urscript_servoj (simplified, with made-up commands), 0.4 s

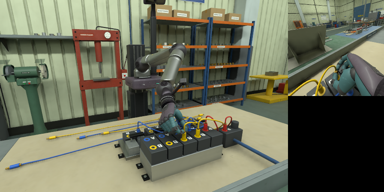R joints -19 77 -54 75 150 23 -46, 801 -133 946, 65 29 -70, 52 -84 13, 1, tips 19 34 106, 19 57 105, 7 43 69, -10 42 60, -21 41 54. Torso joints 744. Base. Camera 1192 -436 1212, -90 35 -25, 37 93 -3
servoj([-0.3298, 1.3411, -0.9439, 1.3052, 2.6227, 0.4030, -0.7948])
rq_move(251)
set_thumb([0.019, 0.034, 0.106])
set_index([0.019, 0.057, 0.105])
set_middle([0.007, 0.043, 0.069])
set_ring([-0.010, 0.042, 0.060])
set_little([-0.021, 0.041, 0.054])
set_torso([0.744])
set_base([0.000, 0.000, 0.0000])

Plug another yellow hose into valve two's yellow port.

servoj([-0.3327, 1.2956, -0.9423, 1.3365, 2.5845, 0.4093, -0.7888])
rq_move(222)
set_thumb([0.017, 0.028, 0.107])
set_index([0.018, 0.065, 0.108])
set_middle([0.007, 0.043, 0.075])
set_ring([-0.010, 0.041, 0.064])
set_little([-0.021, 0.039, 0.059])
set_base([0.000, 0.000, -0.0001])
